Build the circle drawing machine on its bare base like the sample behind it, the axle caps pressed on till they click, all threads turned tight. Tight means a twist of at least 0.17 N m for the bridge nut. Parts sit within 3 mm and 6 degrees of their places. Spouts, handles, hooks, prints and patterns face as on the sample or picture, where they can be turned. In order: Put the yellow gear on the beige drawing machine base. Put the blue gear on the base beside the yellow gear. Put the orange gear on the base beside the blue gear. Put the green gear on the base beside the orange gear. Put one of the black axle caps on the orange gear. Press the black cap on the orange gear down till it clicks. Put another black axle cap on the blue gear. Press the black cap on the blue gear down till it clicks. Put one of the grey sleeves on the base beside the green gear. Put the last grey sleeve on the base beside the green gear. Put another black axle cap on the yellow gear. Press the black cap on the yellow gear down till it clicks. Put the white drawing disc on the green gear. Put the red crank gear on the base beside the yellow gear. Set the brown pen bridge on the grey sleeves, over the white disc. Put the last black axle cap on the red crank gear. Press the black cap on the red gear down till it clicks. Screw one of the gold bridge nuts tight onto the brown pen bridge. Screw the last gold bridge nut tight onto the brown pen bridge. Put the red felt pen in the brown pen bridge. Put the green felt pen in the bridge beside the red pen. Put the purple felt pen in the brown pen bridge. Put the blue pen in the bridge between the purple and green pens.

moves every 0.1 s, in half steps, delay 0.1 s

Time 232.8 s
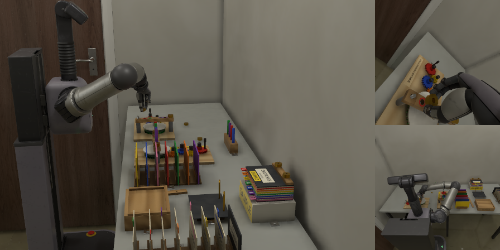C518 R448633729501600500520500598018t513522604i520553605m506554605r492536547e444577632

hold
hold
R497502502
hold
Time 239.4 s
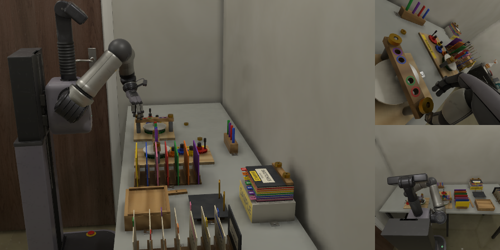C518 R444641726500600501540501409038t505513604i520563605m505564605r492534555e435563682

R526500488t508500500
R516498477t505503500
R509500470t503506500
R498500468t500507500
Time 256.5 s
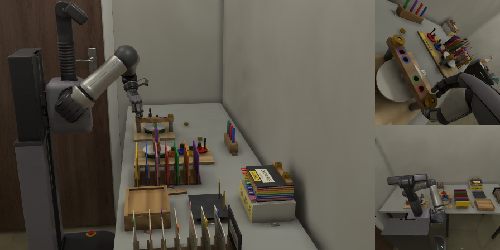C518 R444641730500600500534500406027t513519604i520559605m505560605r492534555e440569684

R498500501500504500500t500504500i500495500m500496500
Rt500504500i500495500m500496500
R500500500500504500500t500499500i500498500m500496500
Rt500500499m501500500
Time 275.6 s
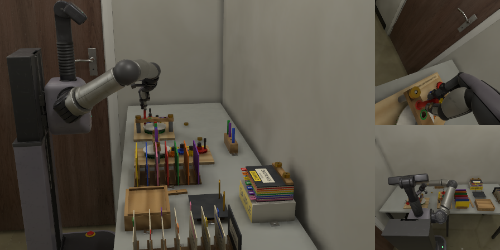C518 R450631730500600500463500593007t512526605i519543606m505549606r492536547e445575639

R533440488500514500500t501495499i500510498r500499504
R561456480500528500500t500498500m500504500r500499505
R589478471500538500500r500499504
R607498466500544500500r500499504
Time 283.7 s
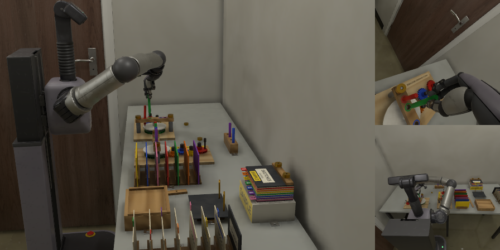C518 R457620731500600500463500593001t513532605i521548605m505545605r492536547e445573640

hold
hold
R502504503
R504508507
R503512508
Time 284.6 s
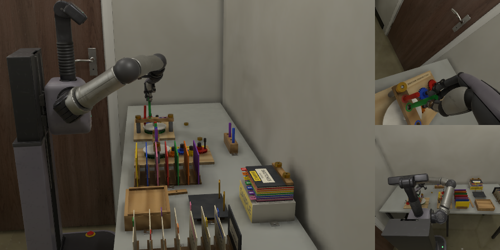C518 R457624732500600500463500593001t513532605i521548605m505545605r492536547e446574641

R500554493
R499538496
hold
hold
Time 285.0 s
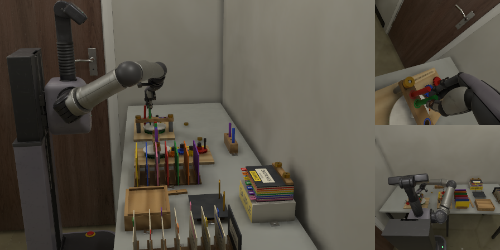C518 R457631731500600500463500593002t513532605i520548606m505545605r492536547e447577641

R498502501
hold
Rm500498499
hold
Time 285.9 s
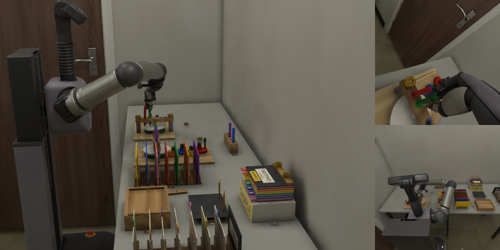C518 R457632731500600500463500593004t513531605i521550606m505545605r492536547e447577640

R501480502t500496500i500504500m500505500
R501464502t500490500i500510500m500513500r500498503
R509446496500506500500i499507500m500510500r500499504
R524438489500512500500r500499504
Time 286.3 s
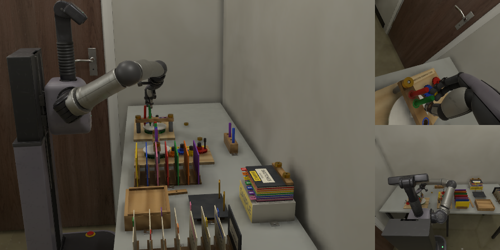C518 R457629731500600500463500593019t513524605i520557606m505555605r492535549e447576640

R553452475500524500500r500499505
R581476464500536500500
R599496455500544500500r500499503
R609506451500548500500
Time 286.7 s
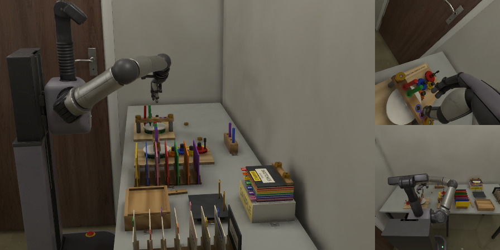C518 R466622727500600500477500597026t513520605i520559606m505558605r492534554e445574638

R610510450499548498500
R610512450499550498500
R610512450499550498500
R609512448500550500500
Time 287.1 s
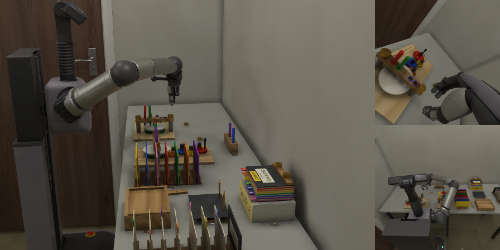C518 R484624719500600500503500600026t513520605i520559606m505558605r492534555e444575635

R609512448500550500500
R608512449500550500500
R609510451499550498500
R609510451499548498500
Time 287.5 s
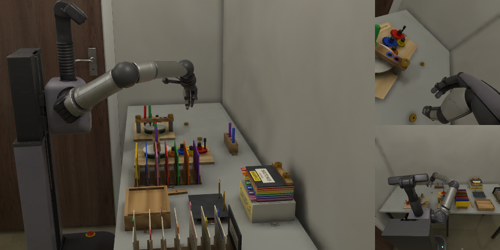C518 R502626710499600500531500595026t513520605i520559606m505558605r492534555e445576635

R609512451499548498500
R610512450499548498500
R609510451499550498500
R609512451499550498500
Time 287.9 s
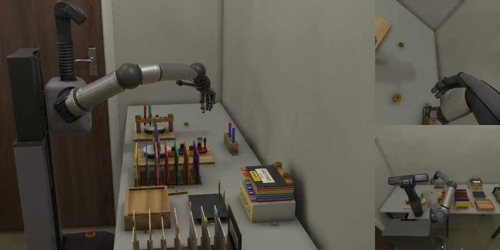C518 R520628702499600500555500583026t513520605i520559606m505558605r492534555e448578639

R607512452499550498500
R603518452499546498500
R579524463499536498500
R551530476499524498500
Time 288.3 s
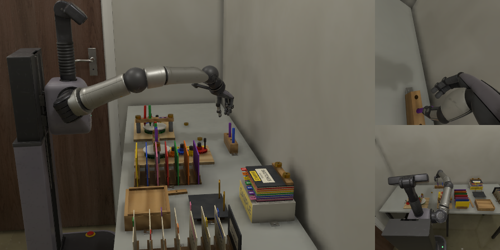C518 R537630694499600500575501566026t513520605i520559606m505558605r492534555e452584647

R524524489
hold
R502504499500502500500
hold
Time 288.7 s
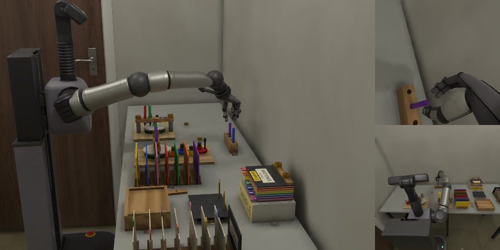C518 R542634692500600500580500560026t513520605i520559606m505558605r492534555e455589652

hold
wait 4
R498496504
hold
hold
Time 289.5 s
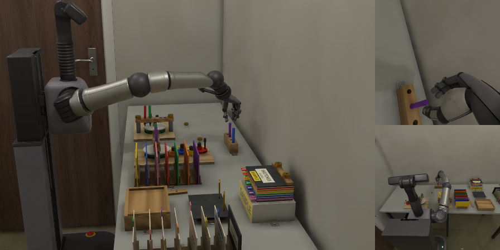C518 R542634692499600500580501560026t513520605i520559606m505558605r492534555e455589652

hold
hold
R496512501t500507500i500493500m500495500
R494524499
R494536499i500493500m500495500
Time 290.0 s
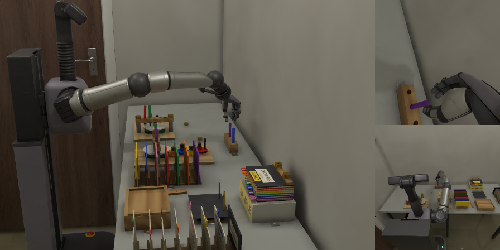C518 R542635692499600500580501560020t513523605i520556606m505556605r492534555e455589652

R497538499t500506500i500493500m500495500
R497528499t500506500i500493500m500495500
R498516501t500506500i500493500m500495500
Rt500506499i500493499m500494499
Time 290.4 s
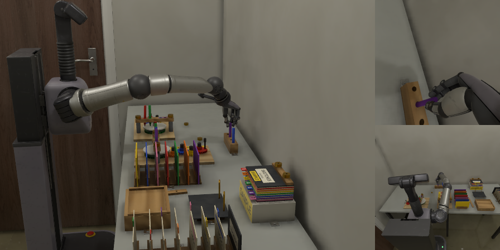C518 R542640692499600500580501560006t513530605i520547606m505550606r492534555e455591650

Rt500504498i500497498m500499499
Rt500508497i499496498m500497498r500500499
Rt501511496i499497498m500496498r500500497
Rm500495498
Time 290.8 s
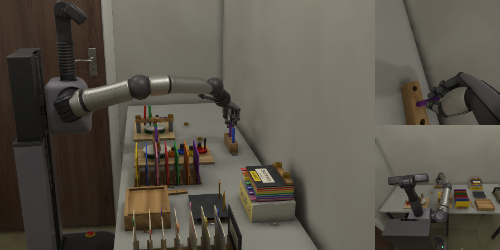C518 R542641692499600500580501560002t513531604i520544605m505549605r492534555e455591650

R497496502
R497482502r500500498
R498464501r500500498
R498440501
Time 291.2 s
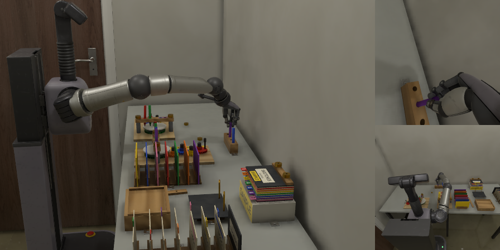C518 R542640692499600500580501560002t513532604i520544605m505549605r492534552e455591650

R493424504499498498500r500500498
R474420515499490498500
R450424530500478500500
R422442546500468500500r500501498
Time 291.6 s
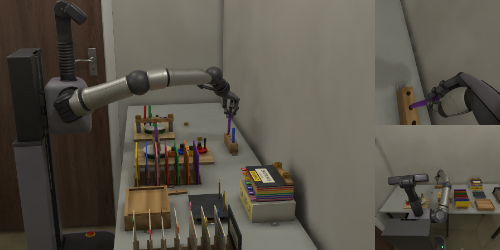C518 R540629693500600499579500562002t513532604i520544605m505549605r492534549e454587651

R404458558500458500500
R394470564500454500500
R388476566500452500500
R386478567500452500500m500494497r500501499
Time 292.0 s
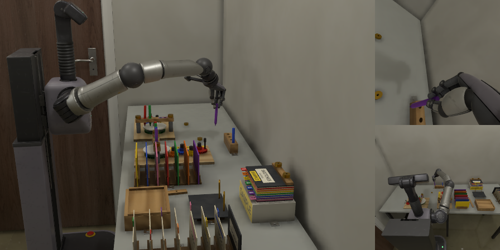C518 R526622702500600499563500578002t513532604i520544605m505549605r492535548e450579645

R386478567500452500500
R386478567501452502500
R387478569501450502500
R387478569501450502500
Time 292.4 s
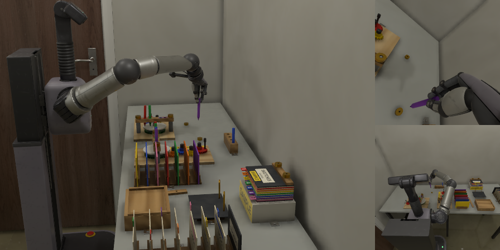C518 R508619712501600499540500591002t513532604i520544605m505549605r492536547e446575641

R387480569501450502500
R389480567500452500500
R388482566500452500500
R389490565500452500500
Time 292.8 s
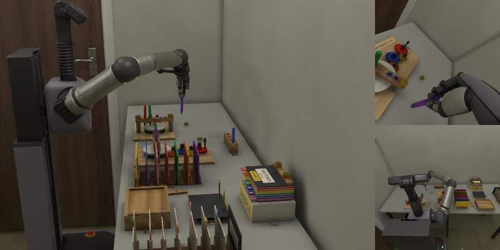C518 R490616723500600500514500599002t513532604i520544605m505549605r492536547e444573640

R395504563501456502500
R421520547501466502500
R450532530501478502500
R475528514
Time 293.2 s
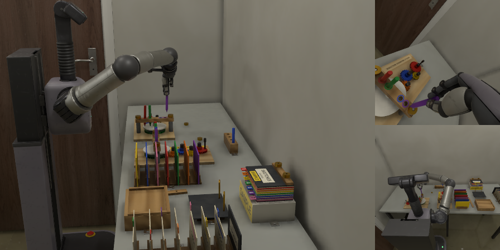C518 R475617732500600500491500600002t513532604i520544605m505549605r492536547e445572643

hold
hold
hold
hold
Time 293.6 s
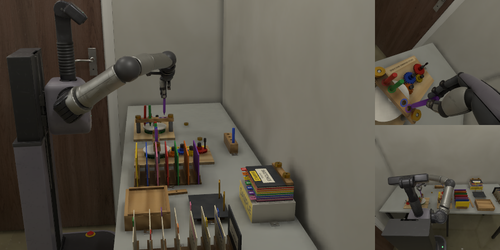C518 R473620733500600500488500599002t513532604i520544605m505549605r492536547e446573644

hold
hold
R501500502
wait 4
R501504502
R504508502
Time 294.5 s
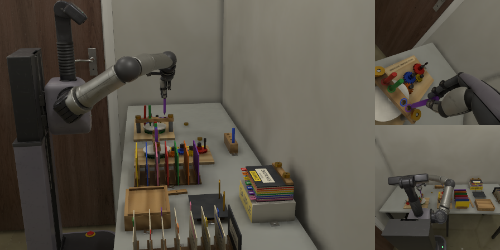C518 R473620733500600500488499599002t513532604i520544605m505549605r492536547e446573644

R504512502
R501516502
R497530499
R494546499
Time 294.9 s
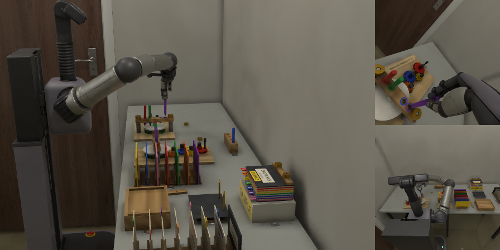C518 R474622733500600500488500599002t513532604i520544605m505549605r492536547e446574644

R493556497
R493554497
R496538498
hold
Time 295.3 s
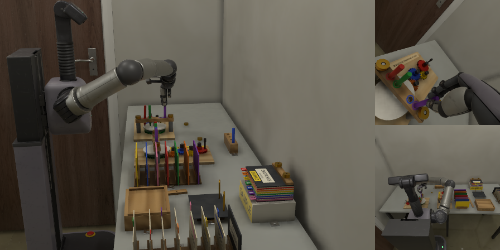C518 R473629733500600500488499599002t513532604i520544605m505549605r492536547e448576643

hold
hold
hold
hold
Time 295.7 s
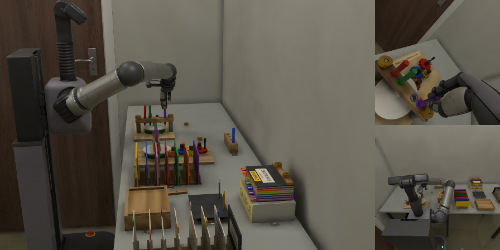C518 R473632732500600501488499599002t513532604i520544605m505549605r492536547e448577643

R498498501t500504499i500499500m500497499
Rt499500500i500499500m500499500
R498496501t500499500i500501500m500501500
R498492501t500498500i500503500m500503500
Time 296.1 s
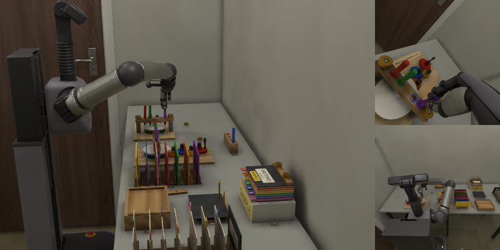C518 R473632732500600500488499599003t513531605i520544605m505550605r492536547e448577643

R498478501t500497500i500505500m500504500
R502462499t500492500i500511500m500508500r500499502
R512446490500506500500t500491500i500511500m500508500r500499504
R530438476500514500500m500504500r500499504
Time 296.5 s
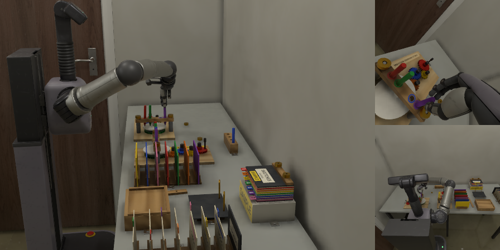C518 R473628732500600501488499599016t513526605i520552605m506556605r492535548e447576643

R559456452500526500500r500499505
R585478428499538498500r500499505
R605502413500546500500
R613510405499548498500
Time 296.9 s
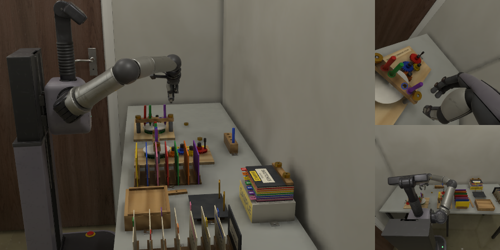C518 R483622724500600500503500600025t513521605i520558605m506558605r492533554e445574639

R616514403500550500500
R616516403497550499500
R616516403497550499500
R616514403499550498500
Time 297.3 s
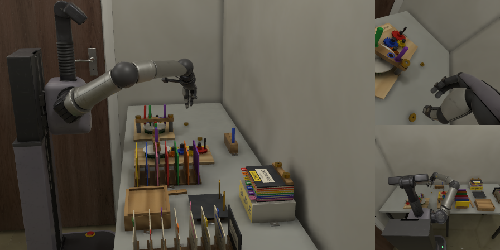C518 R502624709500600500530500595025t513521605i520558605m506558605r492533555e444576634

R616514403499550498500
R617514405500550500500
R615514406500550500500
R615516406499550498500
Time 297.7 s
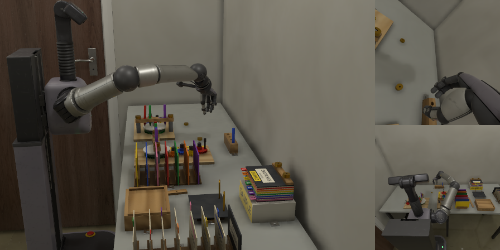C518 R521627693500600500555500583025t513521605i520558605m506558605r492533555e446579634

R611516406499550498500
R605520413499546498500
R581526433497536499500
R554532458499524498500
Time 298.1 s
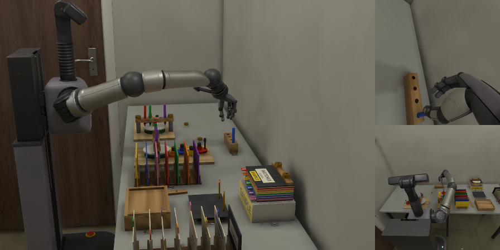C518 R539630678500600500575500566025t513521605i520558605m506558605r492533555e451586639

R526526481
R509514492499506498500
hold
R498500501
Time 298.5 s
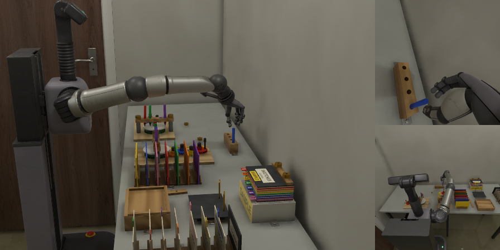C518 R544634674500600500580500560025t513521605i520558605m506558605r492533555e454591643

hold
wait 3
R495496503
hold
R497496502
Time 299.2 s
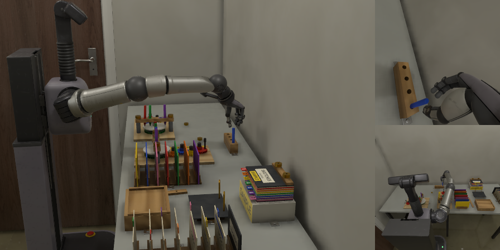C518 R544634674500600500580500560025t513521605i520558605m506558605r492533555e454591643

hold
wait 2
R498510504t500506500i500495500m500495500
R499524506
R499536506i499495500m500495500
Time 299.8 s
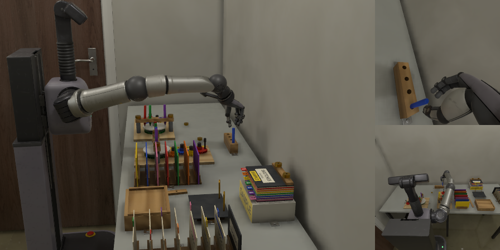C518 R544634674500600500580500560023t513522605i520557605m506557605r492533555e454591643

R499538503t500505500i499495500m500495500
R498528501t500505500i500495500m500495500
Rt500505500i500495500m500494500
Rt500505500i500494500m500494500
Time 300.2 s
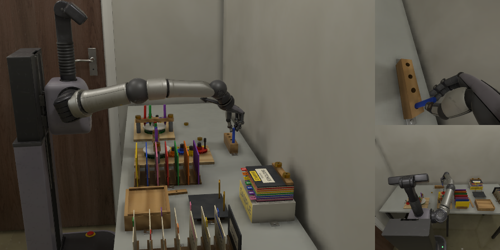C518 R544640674500600500580500560009t513528605i520550606m506551606r492533555e454593642

Rt499500500i500494500m500499500
Rt500504499i500498499m500498499
Rt500509497i499498498m499497498r500501499
Rt501512496i499498498m499495498r500500497
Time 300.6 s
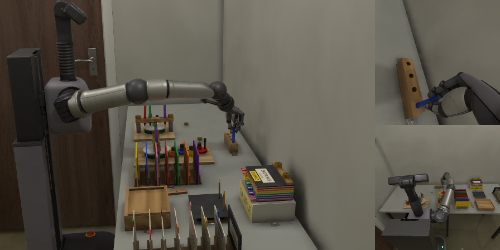C518 R544641674500600500580500560005t513529605i520546606m506548606r492533555e454593642

R498496504
R498484504i499495499m500494498r500500498
R498468504m500494497r500500498
R498440501r500500498
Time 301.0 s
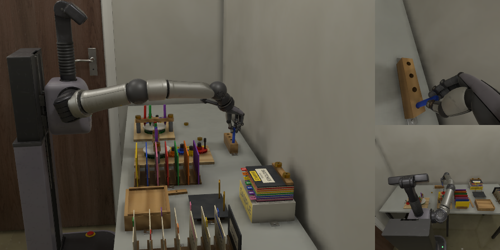C518 R544641674500600500580500560003t513532604i520547605m505547606r492534552e454593642

R498418501
R498400501r500500498
R497398502
R497412502
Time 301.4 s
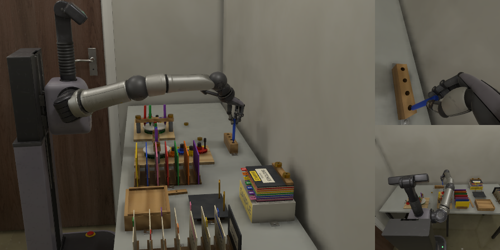C518 R544630674500600500580500560002t513532604i520547606m505547605r492534550e454590645

R497434502m500495498r500501498
R497460502
hold
hold
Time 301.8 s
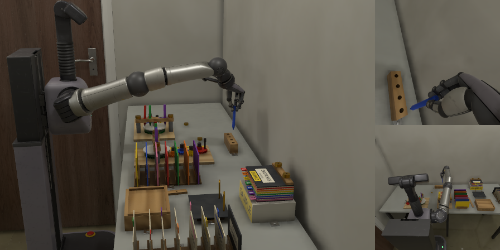C518 R544618675500600500580500560002t513532604i520547606m505547606r492535548e454588650

Ri498495498r499501499
hold
hold
B498503500
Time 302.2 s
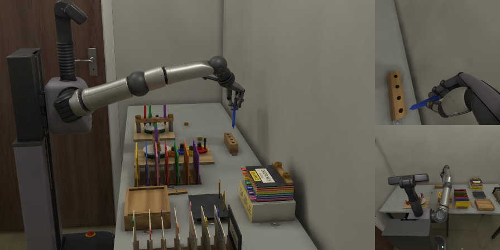C518 R544617674500600500580500560003t513532604i520547606m505547606r491535547e454588651

B493509500
B485519500
R493494504500500500500 B476529500
B469538500
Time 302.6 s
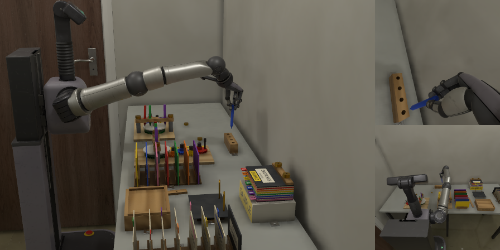C518 R541618677500600500580500560003t513532604i519547606m505547606r491536547e451588654

B464545500
B461549500
B459551500
B459551500
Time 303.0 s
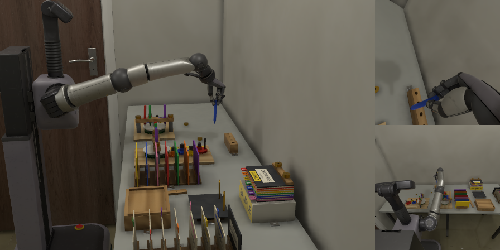C518 R524617694500600500580500560003t513532604i519547606m505547606r491536547e435588670

B461549500
B464545500
B469539500
B475531500
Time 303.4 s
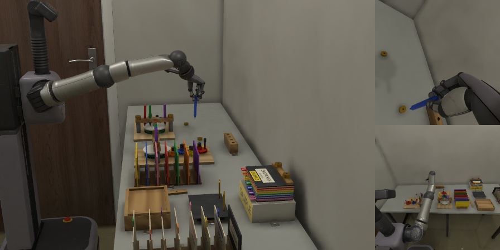C518 R505617712500600500580500560003t513532604i519547606m505547606r491536547e416588689

B483521501
B491511501
hold
hold
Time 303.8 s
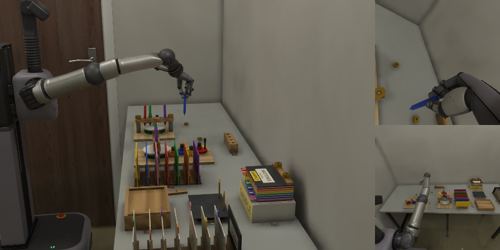C518 R495617722500600500580500560003t513532604i519547606m505547606r491536547e407588698

Rt500509497r500501500
hold
hold
hold
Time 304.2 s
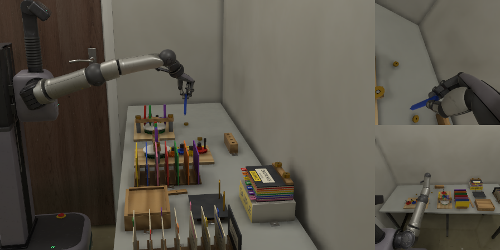C518 R496618721499600500580500560003t513532604i519547606m505547606r491536547e407588698

hold
R495482503500498500500
R489466505500492500500
R468452513500478500500
R446446523500460500500
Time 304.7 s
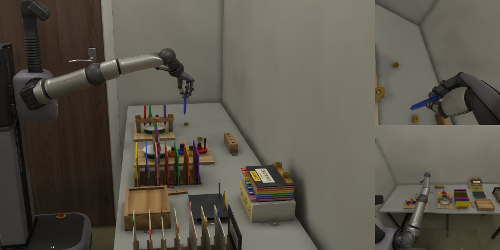C518 R496616721499600500580501561003t513532604i519547606m505547606r491537547e407588699

R429448530500446500500
R419454533500438500500
R416462536500434500500
R414468537500434500500
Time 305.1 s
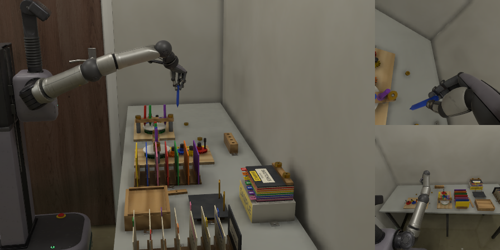C518 R486608725499600500562501579003t513532604i519547606m505547606r491537547e404582693

R413482535500434500500e484492458
R417502534500438500500
R436544527500450500500
R457580518501466502500
